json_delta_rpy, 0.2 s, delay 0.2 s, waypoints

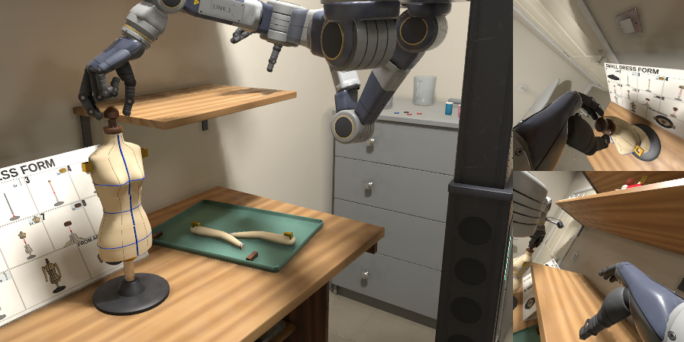R 484 -98 465, 38 55 -74, 57 49 66, 96, tips 15 -12 123, 21 106 124, 4 106 125, -13 107 122, -28 104 102. L 498 393 396, 0 0 -100, -58 -82 0, 37, tips 15 -21 125, 24 -73 126, 6 -73 126, -10 -40 66, -21 -39 59. Base. Camera -227 1043 560, 51 -81 -30, -85 -52 -3

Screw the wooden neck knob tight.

{"right": {"position": {"x": -0.1, "y": 0.4, "z": 0.0}, "rotation": {"roll": -0.1, "pitch": 0.1, "yaw": -0.2}}, "left": {"position": {"x": 1.7, "y": 1.0, "z": 0.0}, "rotation": {"roll": 0.0, "pitch": 0.1, "yaw": 44.4}, "thumb": {"thumb_x": -0.1, "thumb_y": -0.1, "thumb_z": 0.0}, "index": {"index_x": 0.0, "index_y": -0.1, "index_z": 0.0}, "middle": {"middle_x": 0.0, "middle_y": -0.1, "middle_z": 0.0}, "ring": {"ring_x": 0.0, "ring_y": 0.0, "ring_z": 0.1}, "little": {"little_x": -0.6, "little_y": -0.1, "little_z": -0.4}}, "base": {"forward": 0.0, "left": 0.1, "turn_left": 0.0}}
